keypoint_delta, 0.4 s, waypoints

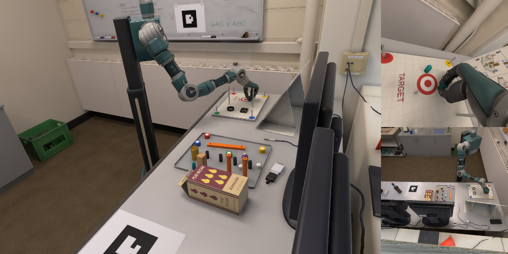R 312 645 1457, 0 100 6, 89 -3 45, 7, tips 14 36 124, 23 58 125, 6 57 124, -10 43 56, -22 42 51. Base. Camera 1420, -5 49 87, 99 10 0

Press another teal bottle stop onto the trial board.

R499513501503499501491500495t503522491i499490496m500492496r499500501l500500500 B500500500
